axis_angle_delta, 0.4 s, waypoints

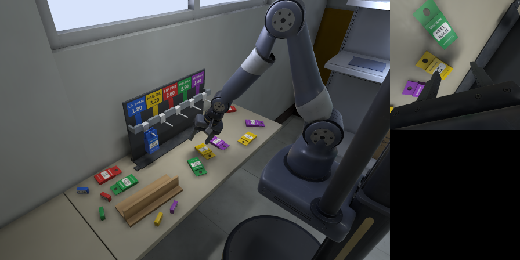R 465 139 99, 36 11 -93, 62 71 33, 64. Base. Camera -53 747 737, 54 -60 -59, -73 -68 2

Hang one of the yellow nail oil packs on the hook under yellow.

position: 0.0 -3.7 -3.1; rotation: -0.56 0.17 0.81 30.7
base: 0.0 0.0 0.0
